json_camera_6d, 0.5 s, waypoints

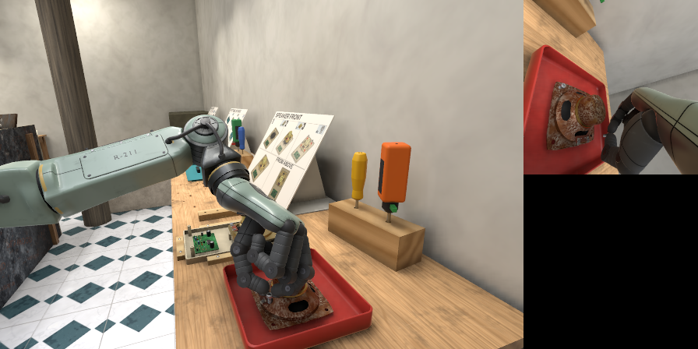R 10 167 373, -8 96 -25, 91 -3 -41, 0, tips 22 45 129, 26 66 131, 8 53 76, -13 50 68. Base. Camera 310, -4 -97 -26
{"arm": {"position": [0.010, 0.167, 0.373], "rotation": [0.405, 0.261, 0.876, 0.911, -0.032, -0.412], "gripper": 0.000, "thumb": [0.022, 0.045, 0.129], "index": [0.026, 0.066, 0.131], "middle": [0.008, 0.053, 0.076], "ring": [-0.013, 0.050, 0.068]}, "base": [0.000, 0.000, 0.000]}

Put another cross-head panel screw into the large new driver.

{"arm": {"position": [-0.026, 0.119, 0.453], "rotation": [0.402, 0.260, 0.878, 0.911, -0.024, -0.411], "gripper": 0.000, "thumb": [0.023, 0.051, 0.126], "index": [0.026, 0.060, 0.128], "middle": [0.008, 0.053, 0.076], "ring": [-0.013, 0.052, 0.067]}, "base": [0.000, 0.000, 0.000]}
